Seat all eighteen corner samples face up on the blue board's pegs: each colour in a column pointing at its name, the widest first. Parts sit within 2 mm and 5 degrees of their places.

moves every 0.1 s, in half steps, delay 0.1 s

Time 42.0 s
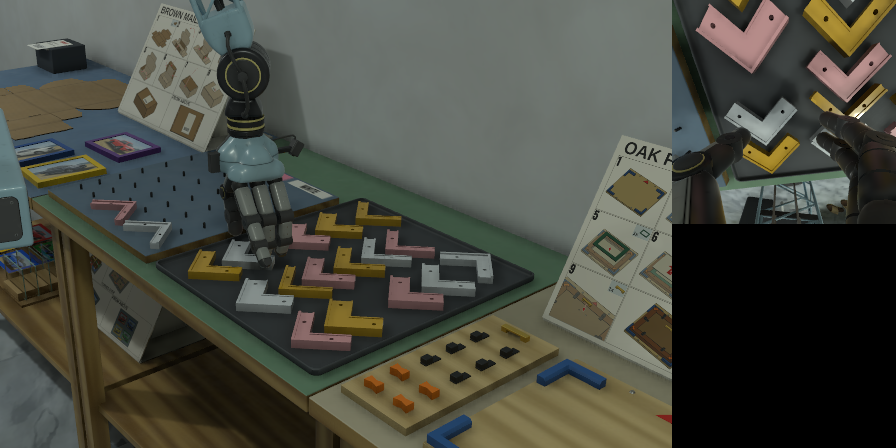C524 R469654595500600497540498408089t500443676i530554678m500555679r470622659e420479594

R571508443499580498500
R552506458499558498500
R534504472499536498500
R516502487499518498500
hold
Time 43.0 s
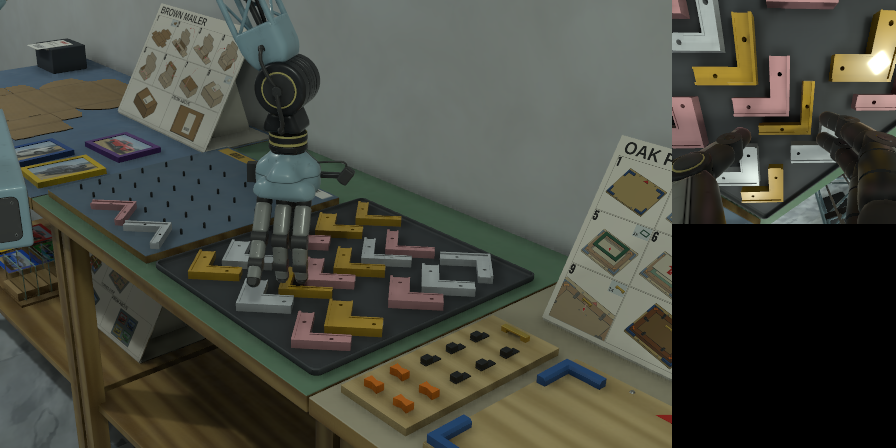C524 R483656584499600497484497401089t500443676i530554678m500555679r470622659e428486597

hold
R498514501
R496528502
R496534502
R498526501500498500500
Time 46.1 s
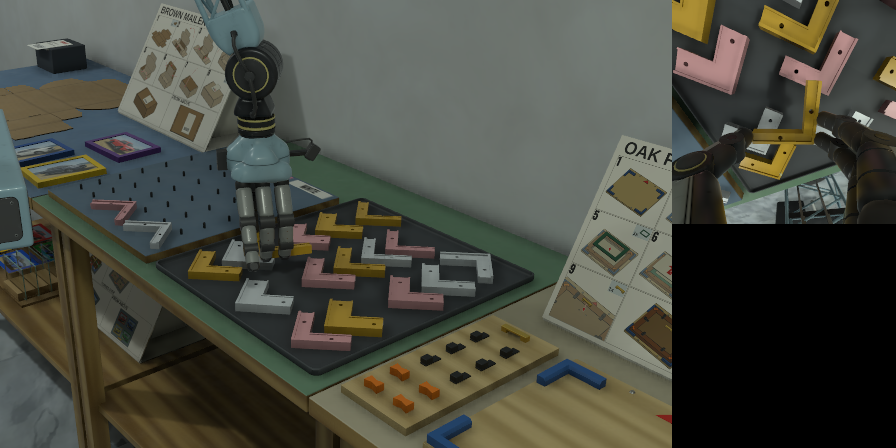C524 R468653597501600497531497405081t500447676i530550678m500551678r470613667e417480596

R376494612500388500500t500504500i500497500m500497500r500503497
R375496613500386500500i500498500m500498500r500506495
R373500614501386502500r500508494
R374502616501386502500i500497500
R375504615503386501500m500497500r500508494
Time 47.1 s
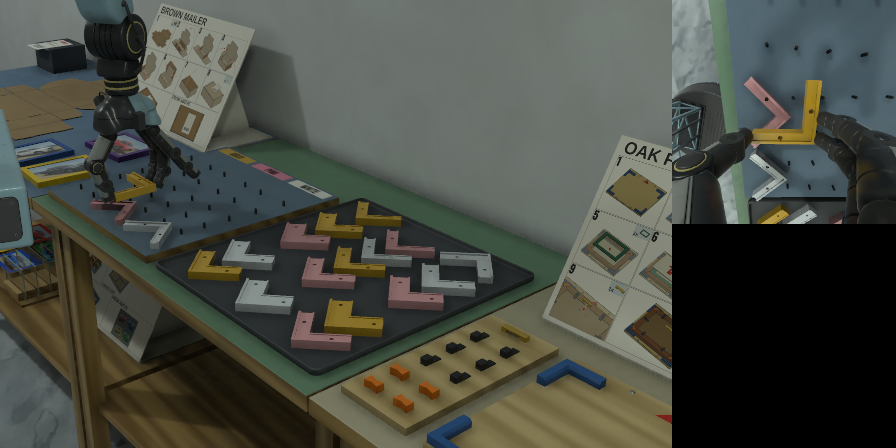C524 R406652655503600502572497569082t500446676i530550678m500551678r470612667e386479608

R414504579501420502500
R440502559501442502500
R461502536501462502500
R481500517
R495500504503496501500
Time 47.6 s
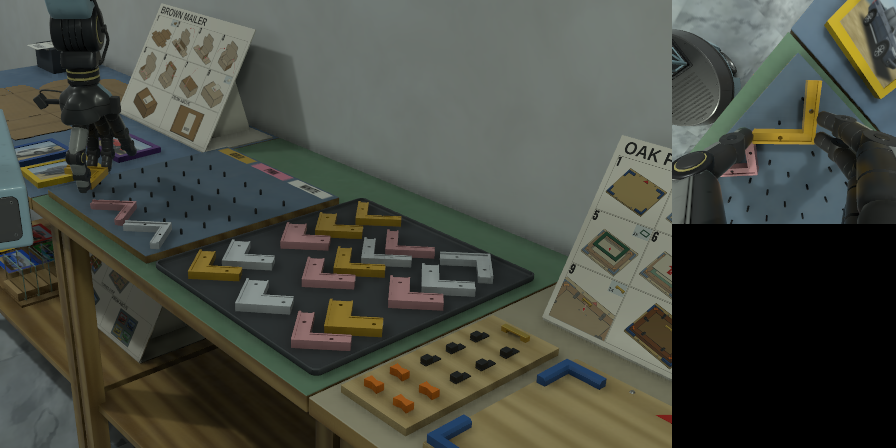C524 R386653674501600503517497599082t500446676i530550678m500551678r470612667e383484613

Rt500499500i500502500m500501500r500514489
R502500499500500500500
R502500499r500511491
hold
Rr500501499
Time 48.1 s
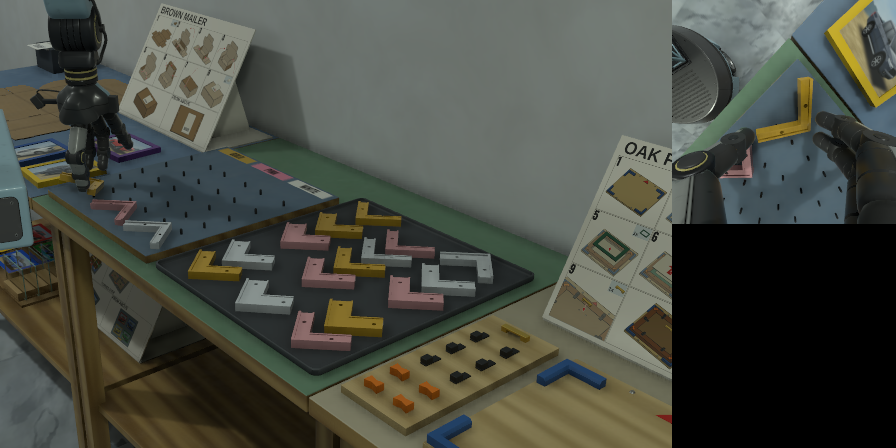C524 R385653675501600503514496599079t500448676i530550678m500550678r470623658e383484614

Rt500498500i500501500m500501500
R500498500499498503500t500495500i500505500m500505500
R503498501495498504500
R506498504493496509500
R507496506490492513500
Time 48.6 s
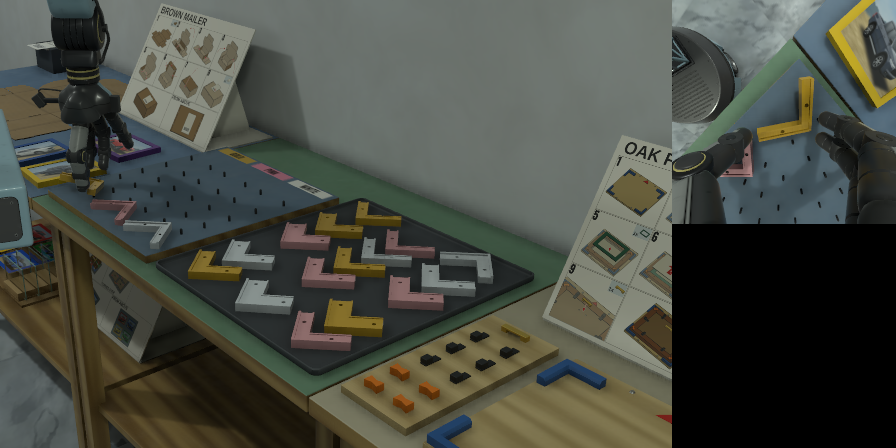C524 R385653674499600501514499599087t500444676i530554678m500554678r470624657e385485614

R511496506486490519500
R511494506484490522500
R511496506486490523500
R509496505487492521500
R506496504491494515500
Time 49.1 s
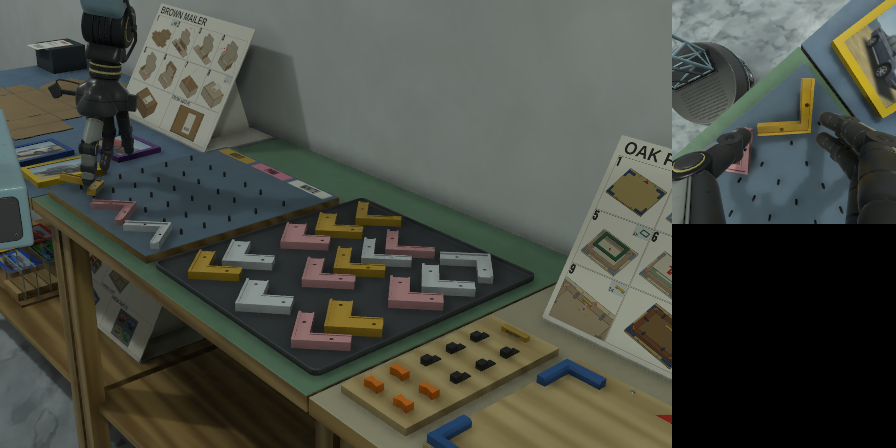C524 R387652676483598490504511599088t500443676i530555678m500555678r470624657e401490615

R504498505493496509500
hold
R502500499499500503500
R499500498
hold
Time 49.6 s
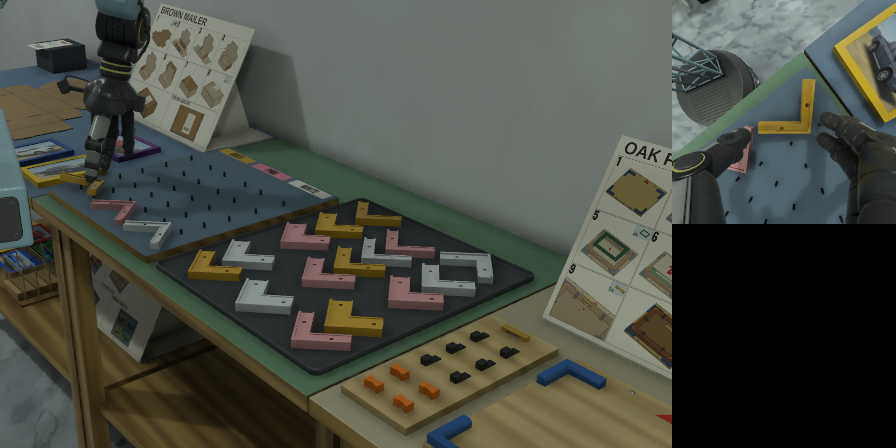C524 R388652676478596485501515599088t500443676i530555678m500555678r470624657e407494616

hold
R498500501498508501500
R497500503496520500500
R496500506491538500500
R495498509487552499500
R494498511481568497500
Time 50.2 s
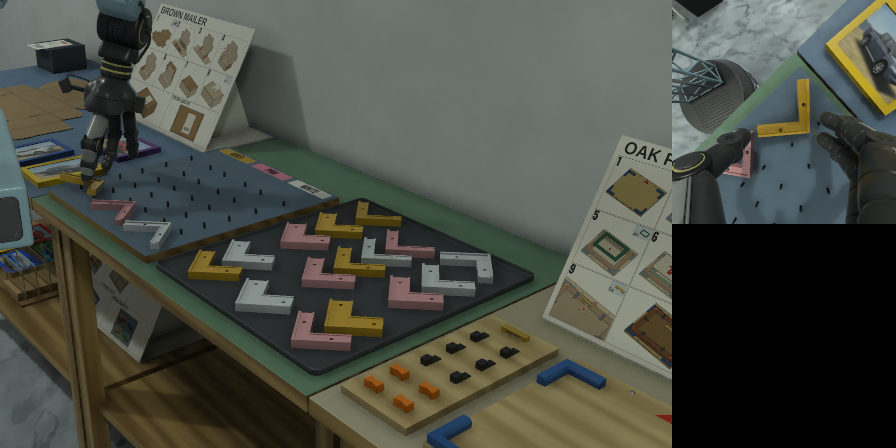C524 R387652677476596485514519597088t500443676i530555678m500555678r470624657e407494616

R493498514478578494500
R489500516476584489500
R490500517476586484500
R487498516477584482500
R489498516478580479500
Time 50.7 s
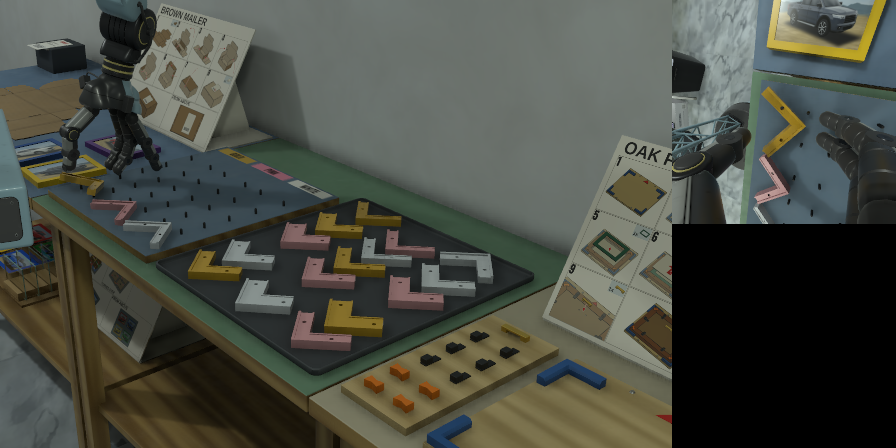C524 R385652681472595485573531561088t500443676i530555678m500555678r470624657e397495620

R490498513480570478500
R490500511482558479500
R492498508487542484500
R496498506492526491500
R499500503496512495500
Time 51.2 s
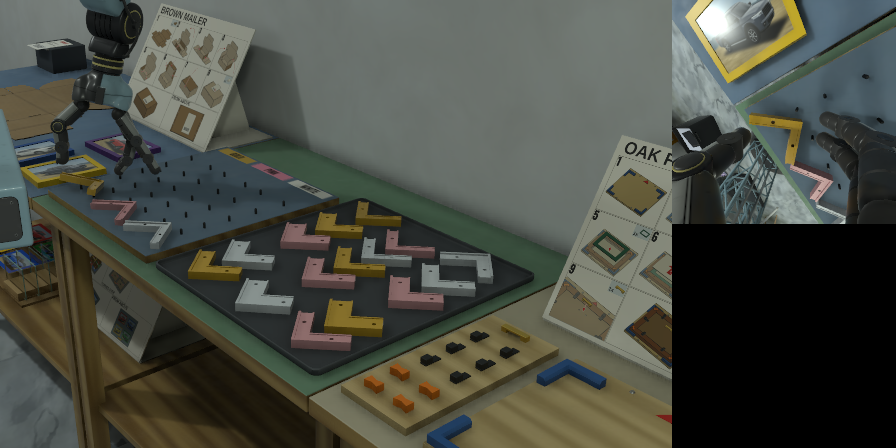C524 R383651684479596483597522506088t500443676i530555678m500555678r470624657e381496623

R500500500499504498500
hold
hold
hold
hold
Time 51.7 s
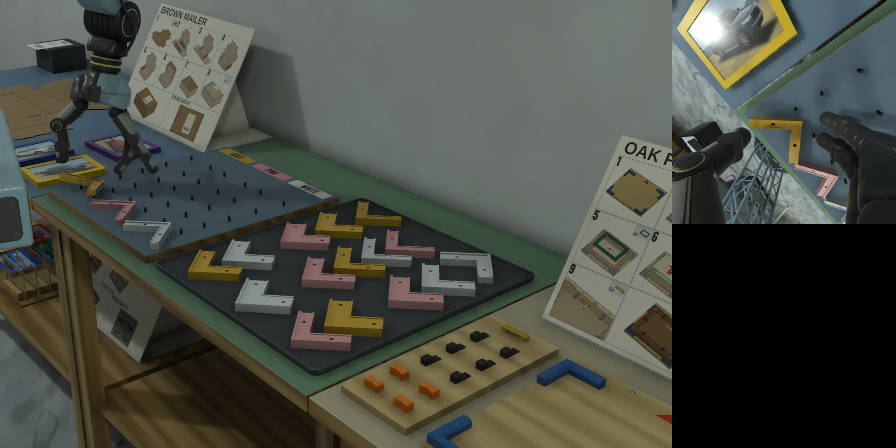C524 R383651684480597483598520500088t500443676i530555678m500555678r470624657e379496624

Rt500491499i500507500m500493500r500494505
hold
Ri500507500m500493500r500494505
Rt500495500i500507500m500494500r500494505
Ri500507499m500494500r500494505
Rt500497500i500507499r500494504
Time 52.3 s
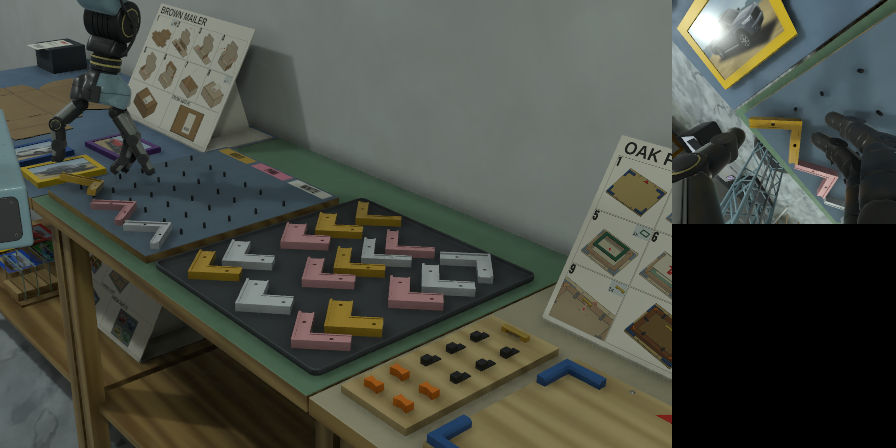C524 R383651684480597483598520500089t500435675i530563678m500547678r470617663e379496624

Rt500497500i500507499r500494504
Rt500497500i500507499r500494504
Ri500507499r500494504
Rt500497501i500507499r500494504
Rt500497500i500507498r500494504
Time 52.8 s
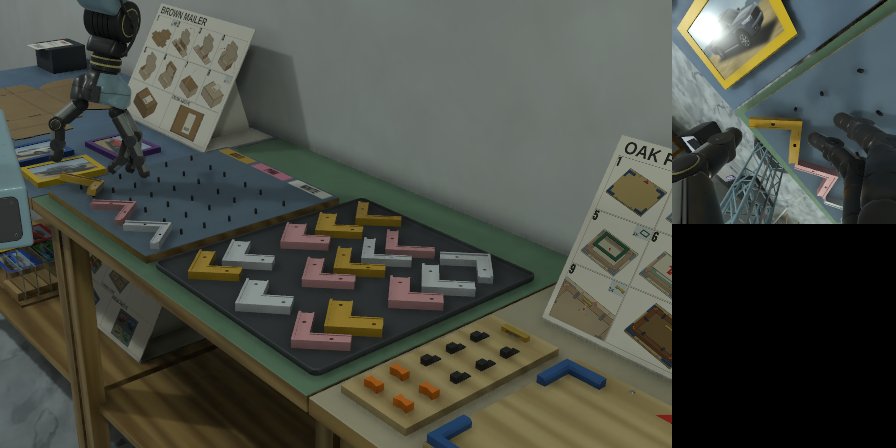C524 R383651684480597483598520500089t500431675i530574677m500543678r470608670e379496624

Rt500497500i500507498r500493504
Rt500497500i500507498r500493504
R499506498499500498500i500507498r500493504
R496518495500498496500t500497500i500507498r500493503
R491526495i500507498r500493503
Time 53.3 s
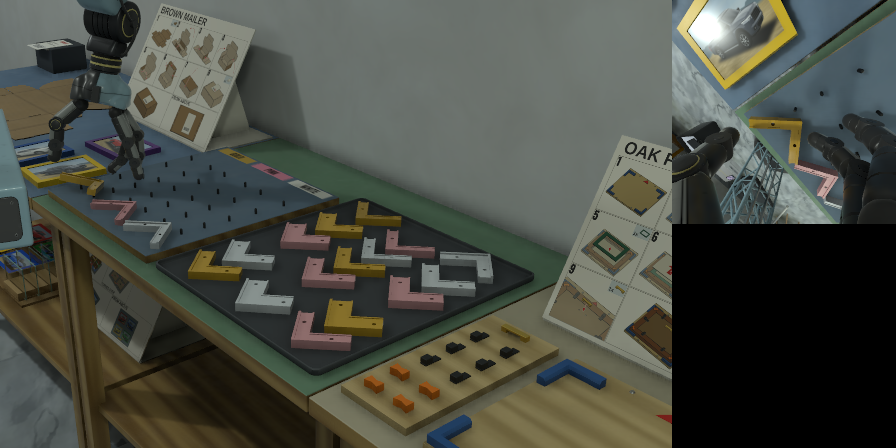C524 R383652684481597483598520500093t500427676i530585674m500543678r470598676e379496624

R491528495t500499500i500507498r500493503
R496522495t500501500i500507498r500493503
R498516496i500507497r500493503
R499510498i500506497
R499508498i500506497r500497501
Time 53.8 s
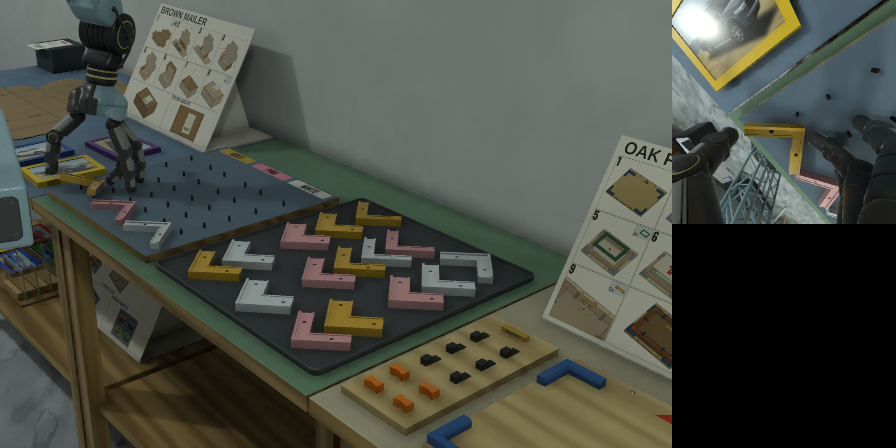C524 R381657683483597483598518501093t500427676i530595671m500543678r470587681e377499626

R499506498i500506497
Rr500499500
Rr500499500
Ri500503499r500498500
Ri500501500r500498501
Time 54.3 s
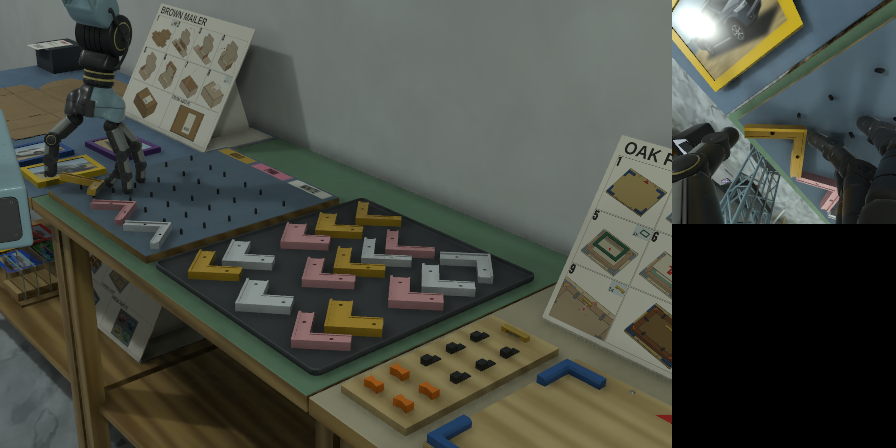C524 R381658683484597483599517501093t500427676i530599669m500543678r470583682e376499626

R502502499i500499502r500497501
R502504499i500498502
Ri500498502r500499500
Ri500500501r500499500
Rr500499500
Ri500502499
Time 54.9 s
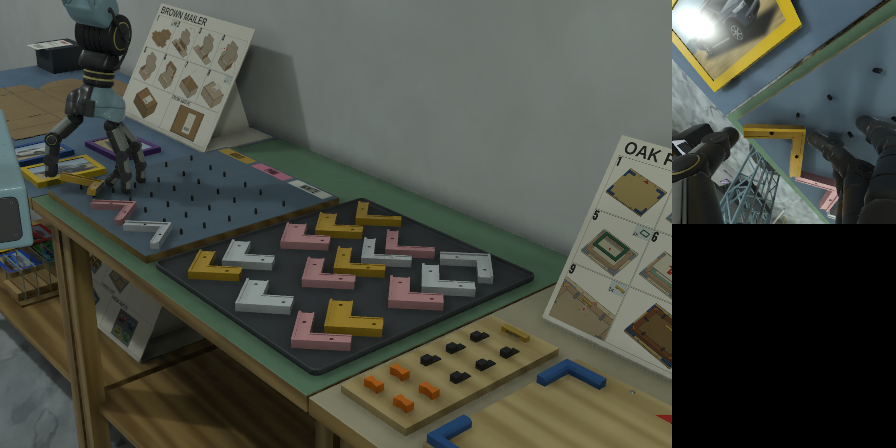C524 R381658683484597484599516501093t500427676i530598670m500543678r470579683e376499626

Ri500505498r500498500
Ri500506497
Rt500510502i500506497m500495500r500503499
Ri500506497r500493502
Rt500510502i500506497m500495500
Rt500507501i500506496m500495500r500496501
Rt500508501i500506497
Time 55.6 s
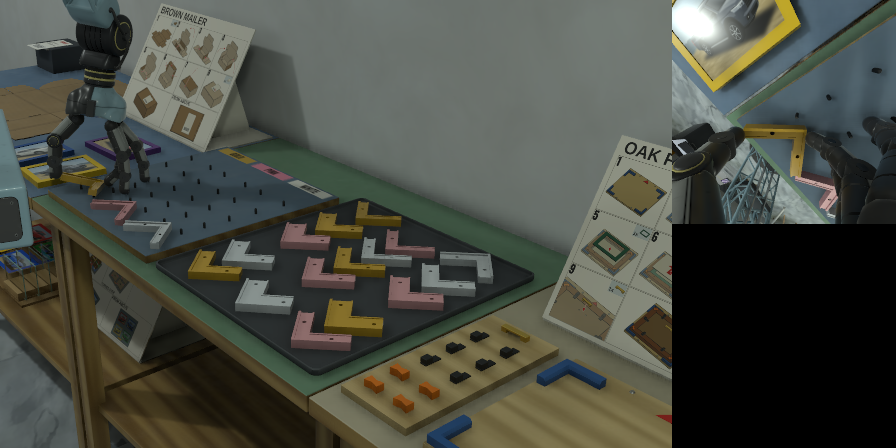C524 R381658683484597483599516501081t500435678i530606667m500540679r470575684e376499626

Rt500509501r500498500
Rt500510501i500503499
Ri500503499
Ri500503498r500496501
Ri500503498m500494499
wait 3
R499500498
R499494498
R501486497i500502499r500497501
